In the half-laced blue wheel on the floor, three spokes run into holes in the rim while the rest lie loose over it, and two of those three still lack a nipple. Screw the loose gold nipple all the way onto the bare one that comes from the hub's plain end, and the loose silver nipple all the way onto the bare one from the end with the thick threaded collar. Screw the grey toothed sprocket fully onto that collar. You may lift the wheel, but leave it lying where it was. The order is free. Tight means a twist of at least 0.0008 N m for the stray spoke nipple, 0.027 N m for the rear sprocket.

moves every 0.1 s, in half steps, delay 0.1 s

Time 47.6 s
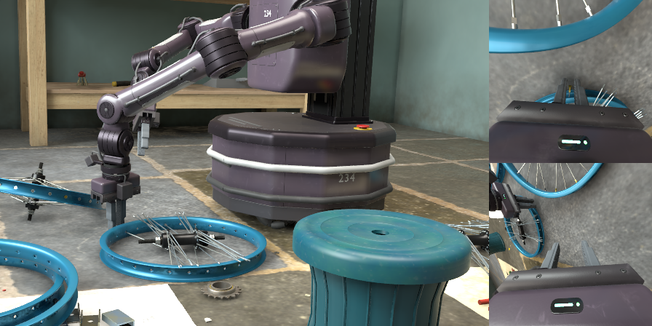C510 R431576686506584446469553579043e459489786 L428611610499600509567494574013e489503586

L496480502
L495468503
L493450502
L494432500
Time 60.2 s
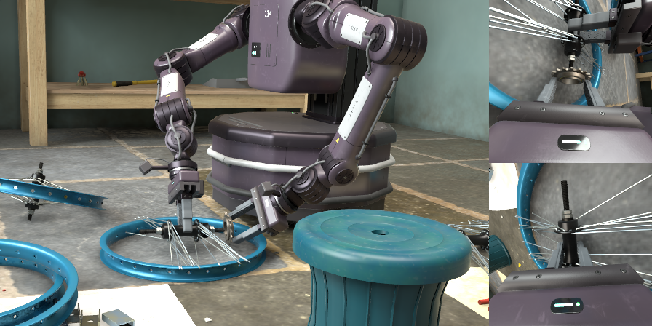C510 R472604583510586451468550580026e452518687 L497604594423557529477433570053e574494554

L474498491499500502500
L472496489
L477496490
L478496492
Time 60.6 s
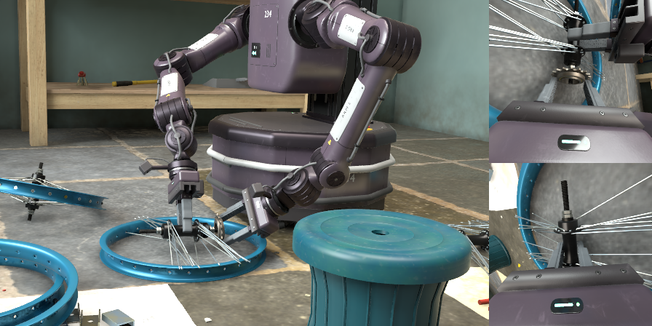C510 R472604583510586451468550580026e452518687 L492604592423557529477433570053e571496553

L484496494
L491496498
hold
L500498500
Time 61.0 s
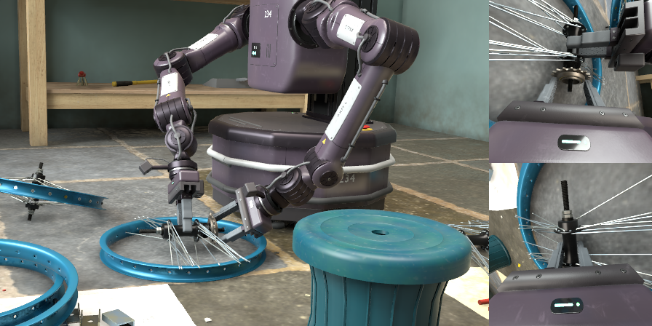C510 R472604583510586451468550580026e452518687 L488604591423557529477433570053e571496553

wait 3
L496498499
L493498496
L493496496
L493496496
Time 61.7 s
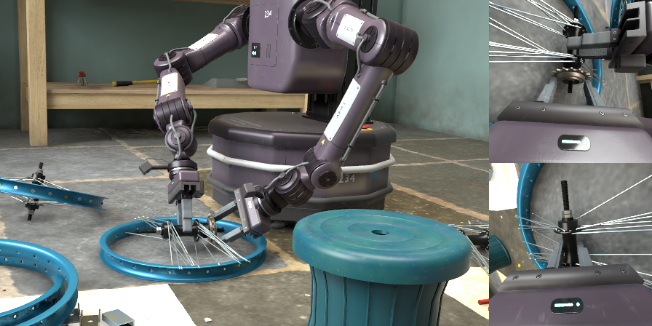C510 R472604583510586451468550580026e452518687 L488604591423557529477433570053e570496553

hold
L493498499499500502500
hold
L496498502
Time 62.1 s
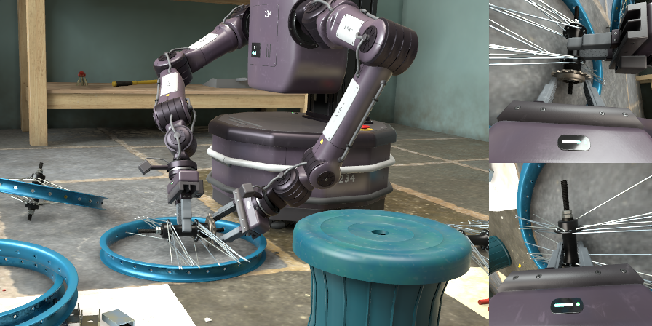C510 R471603583510586451468550581026e452518687 L487604590423557529477433571053e570496553

L494498500498496506500
L493498502495490512500
L493498499491488513500
L491498498490488512500
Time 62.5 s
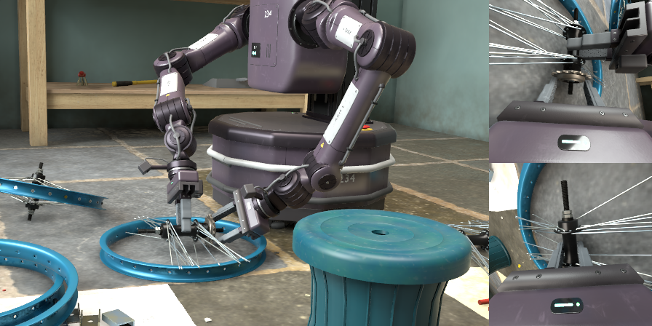C510 R471604583510586451468550581026e452517687 L487604591420554526477433571053e569499553

L494498498490492505500
L496498499490496499500
L494498498489500498500
L494498498489500498500
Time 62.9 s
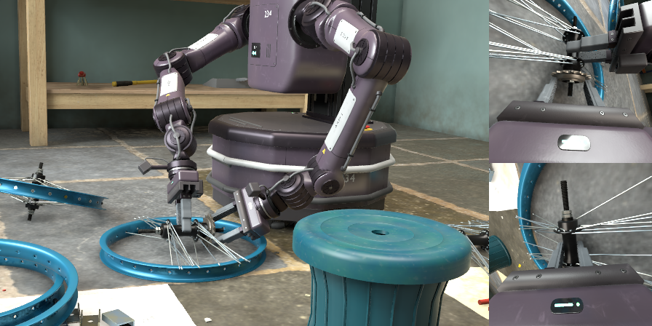C510 R471603583510586451468550580026e452518687 L486604590416552517476437574053e567501553

hold
L494496498
hold
hold
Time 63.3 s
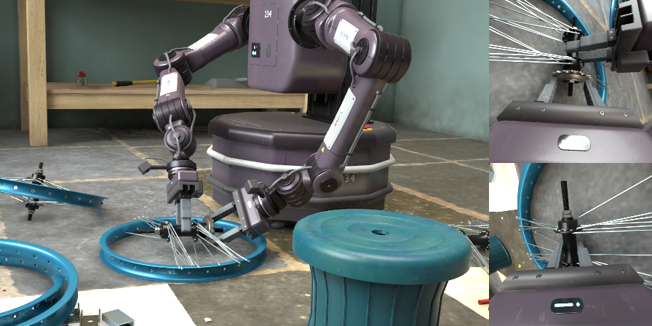C510 R471603583510586451468550581026e452518687 L485604590417553515475440576053e567501553

hold
L500496500498500499500
L504496501
hold
L503498500
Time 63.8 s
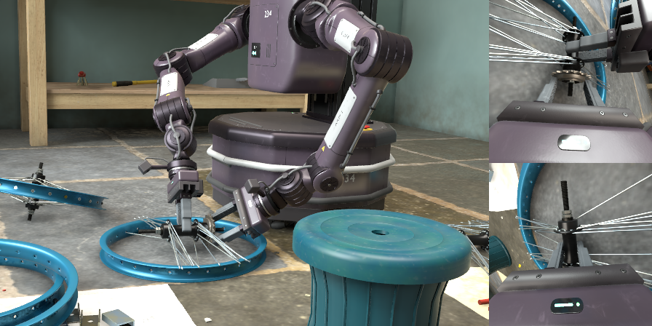C510 R471603583510586451468550581026e452517687 L486604590417554515475440576053e568501553

L503496500
L503496500497502497500
L501496498500504494500
L500496497501506490500
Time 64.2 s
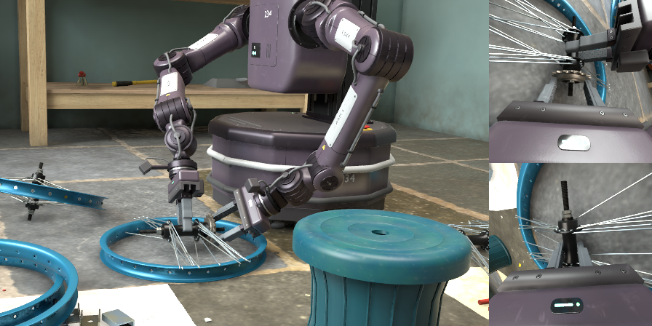C510 R472603583511586451468550581026e452518687 L486604590418555516475441577053e568500553

L500496497499508489500
L500496497498506490500
L498496499497504492500
L497496497495504493500
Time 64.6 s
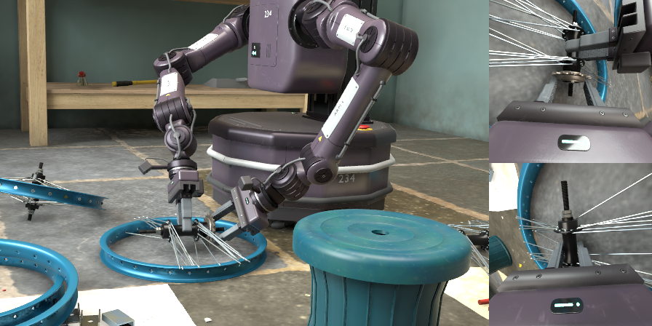C510 R472603583511586451468550581026e452518687 L486604590424561521475442577053e570496553

L497496497495502496500
L494498498494500498500
L494498498493498499500
L494496498493498499500
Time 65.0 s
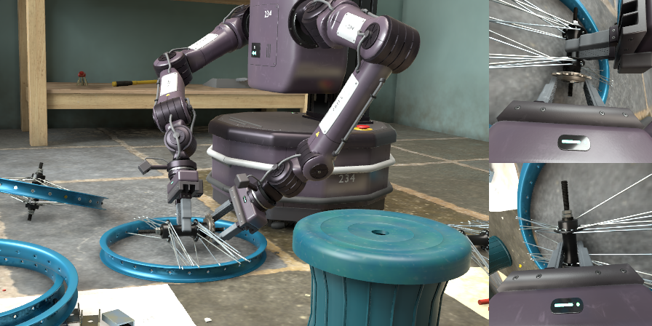C510 R471603583510586451468550581026e452518687 L486604590426564520474445579053e571495553

L494496498
hold
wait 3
L498496499
L503498500
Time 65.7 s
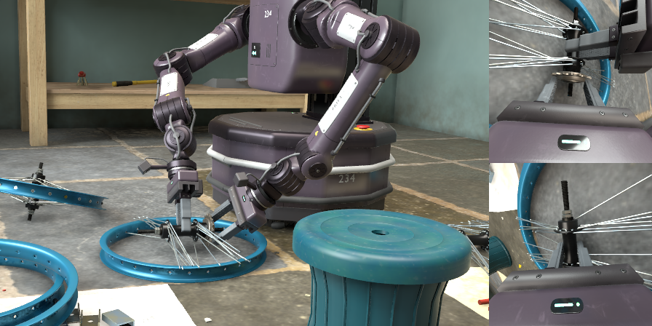C510 R471603583510586451468550581026e452518687 L486604590427565519473447580053e571495553

L506498502500500503500
L506498502503500503500
L507498504507500501500
L507498504511502502500
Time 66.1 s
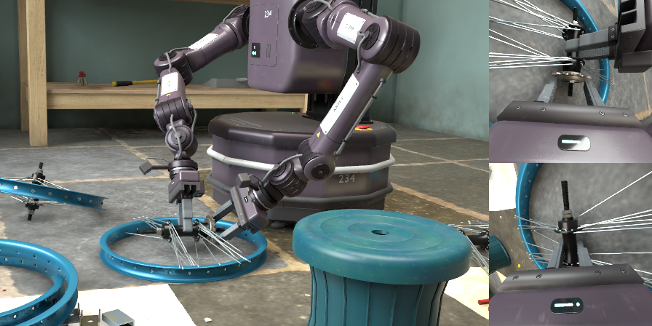C510 R472603583510587452468549581026e453517686 L487604590426564520474445579053e571495553

R500496500497500500500 L506498502516504503500
L503496503517504504500
L503496503516504503500
L503498503513502503500
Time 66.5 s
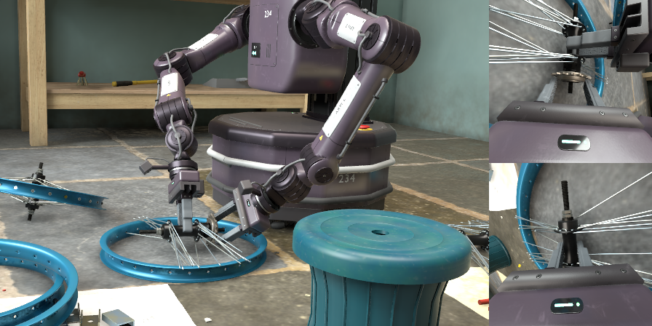C510 R472603583510586451468550581026e452518687 L488604591425560529477435573053e571495553

hold
L499498502503500500500
hold
hold
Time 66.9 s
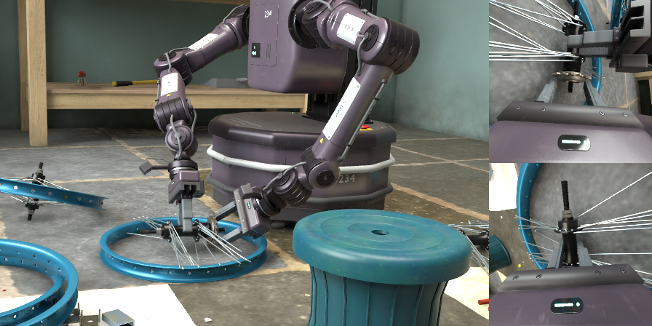C510 R472603583510586451468550581026e452518687 L488604591425558533478431569053e571496553

hold
L498498499499498504500
L496498499498496506500
L496498499
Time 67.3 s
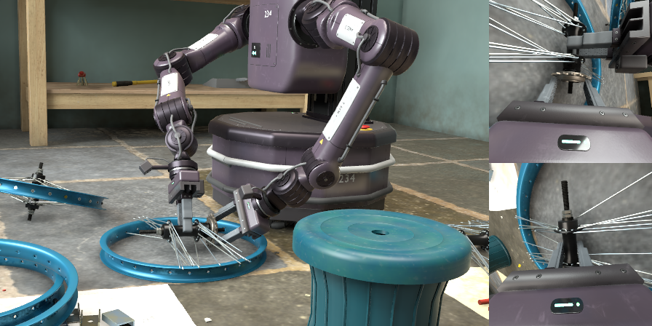C510 R472604583510586451468550581026e452518687 L488604591424556532478431569053e570496553

hold
L497496497
hold
hold
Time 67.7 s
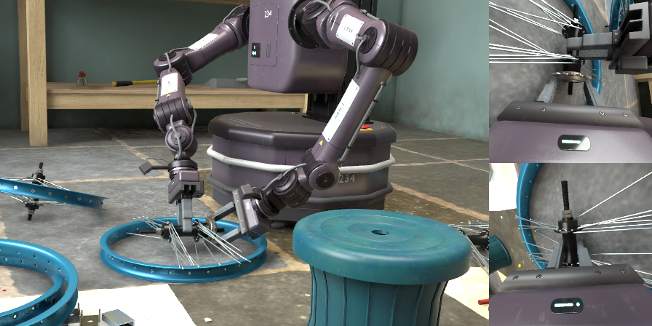C510 R472603583510586451468550581026e452518687 L487604591423556531478432570053e570497553

L500494497
hold
hold
R500496500 L501496498501502498500
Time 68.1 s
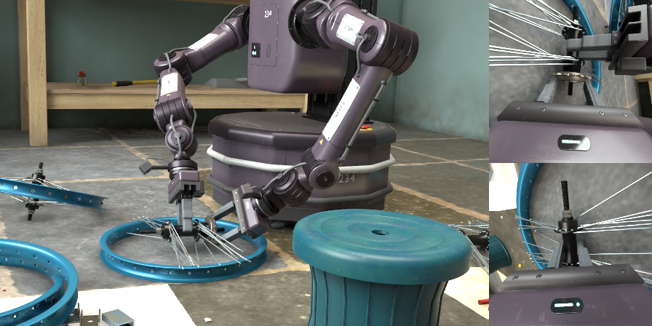C510 R472603583510586451468550581026e452518687 L487604590423556531478432570052e570496553

L501496498501506496500
L501496498500506494500
L501496498498504493500
L500496500497504492500
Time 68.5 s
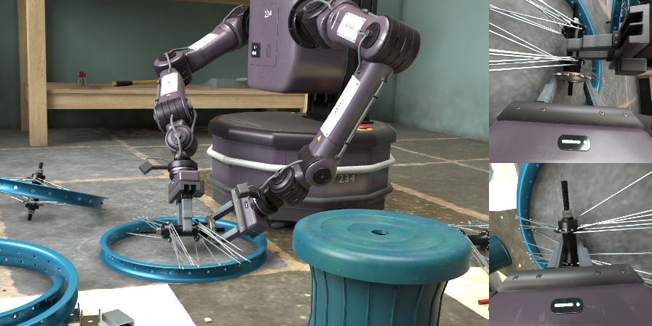C510 R472603583510586451468550581026e452518687 L487604590427559534478432570052e571495553

L498496499497506492500
L498496499495504496500
L498498499494500498500
L498498499491498498500
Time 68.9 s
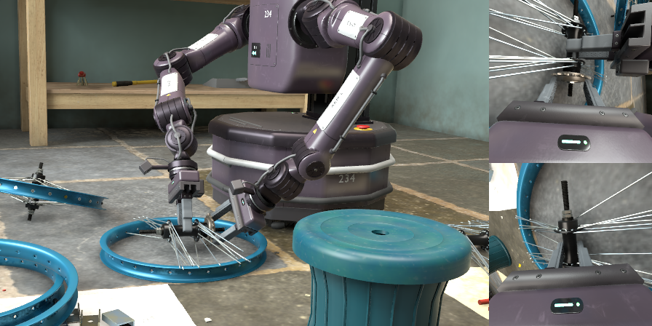C510 R472603583510586451468550581026e452518687 L487603590431564534477436573052e571494553

L498498499491498498500
hold
L500498500497500500500
hold
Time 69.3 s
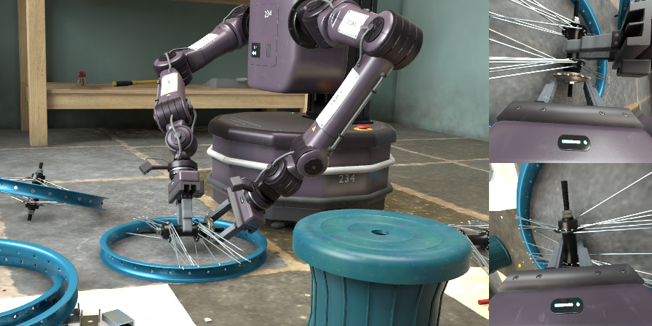C510 R472603583510586451468550581026e452518687 L486603590431566531475439575052e572493553

hold
hold
L499498502506502500500
L497498500508504499500
L497496500511502502500
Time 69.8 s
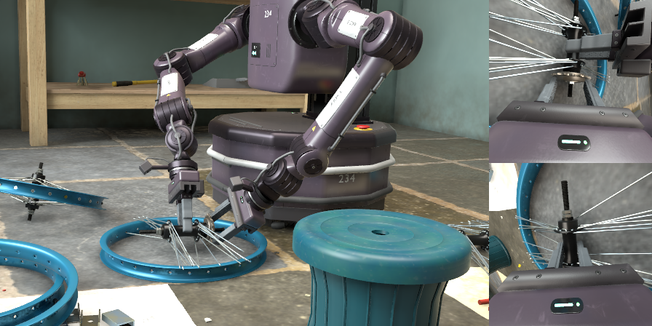C510 R472604583510586451468550581026e452518687 L486604590432566532476438575052e572493553

L497496500512502505500
L497498500510502503500
L497498500507500504500
L497496500
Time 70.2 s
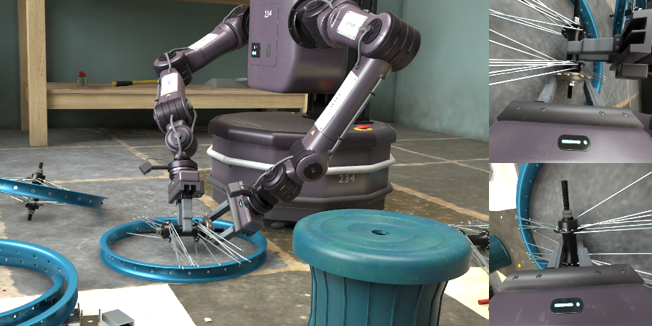C510 R472604583510586451468550581026e452518687 L486603590431562538478432570052e571494553

L496496499
L496498499494500498500
L496498499485500495500
L498498499480498493500
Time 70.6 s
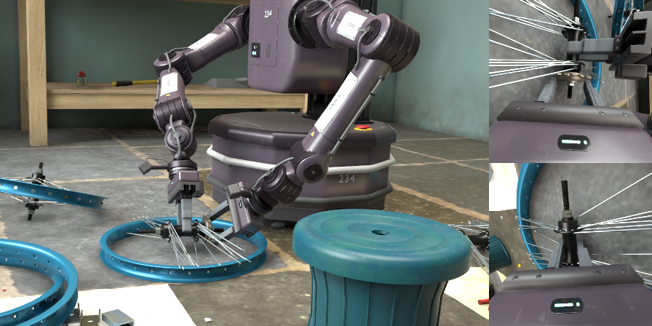C510 R471604583510586451468550581026e452518687 L485603590431562538478432570052e570494553

L498498499477498493500
L498498499475498492500
L497498497475498492500
L497498497475498492500
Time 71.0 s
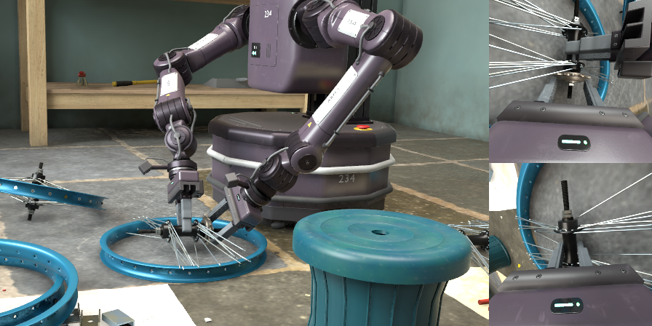C510 R471604583510587451468550581026e452518687 L485604589435571526473446580052e572493553

L498498496475498492500
R504496501498500499500 L498498499475498492500
L497498497475498492500
L497498497475500492500
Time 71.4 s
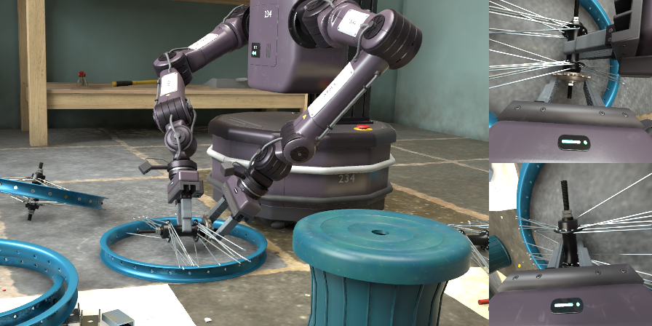C510 R471603583510586451468550580026e452518687 L485604589440579512469464588052e571493553

L498498496478500492500
hold
L497498497496500499500
hold
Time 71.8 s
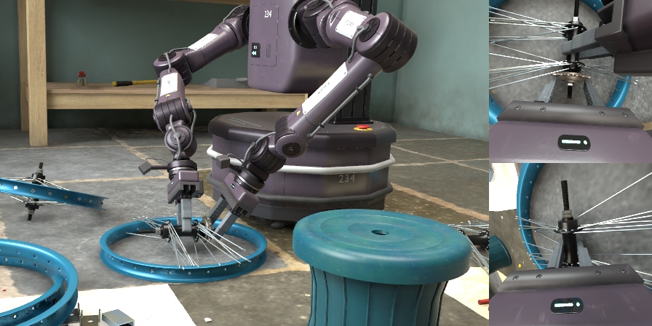C510 R471603583510586450468550580026e452518687 L486604589444583500468478592052e569494552

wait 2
L498498499
L500498500
L503498500
L504498501499500502500
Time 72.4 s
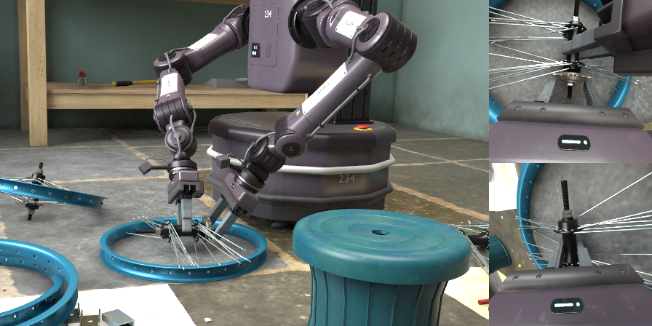C510 R471604583510586450468550580026e452518687 L486604589445583500467479592052e569494552

L504498501
L504498501
hold
hold
hold
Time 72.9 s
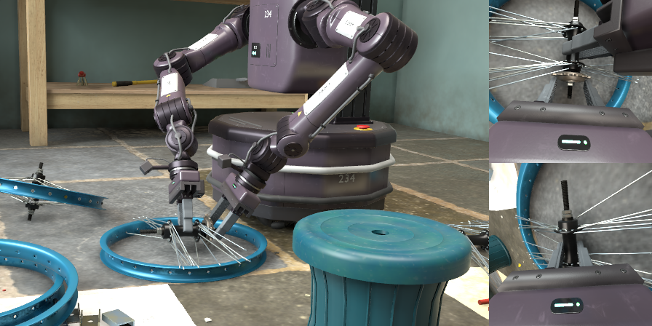C510 R472604583510586451468550581026e452518687 L486604589444583499467479592052e569494552

L500500500500500500514
L498500499
hold
R500494500
hold
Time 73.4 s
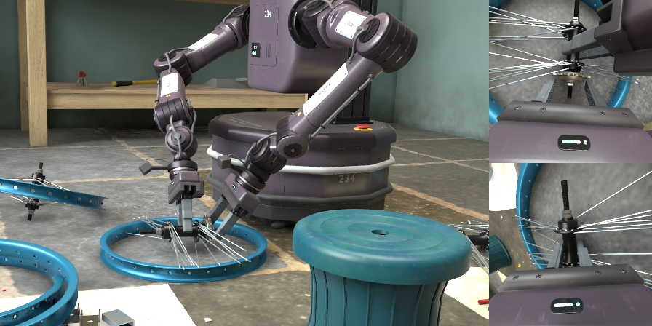C510 R472604583510586451468550580026e452518687 L486604589444583500467479592064e569495552

hold
hold
L507486501
L511474502
L513462500
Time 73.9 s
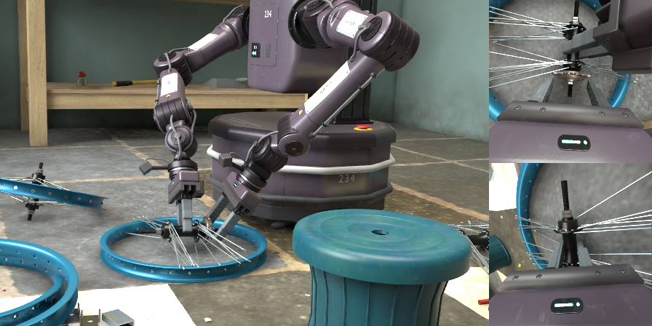C510 R472604583510586451468550580026e452518687 L487602589444583500467479592066e570494552

L511456499
L510458498
L508466497
L506480500
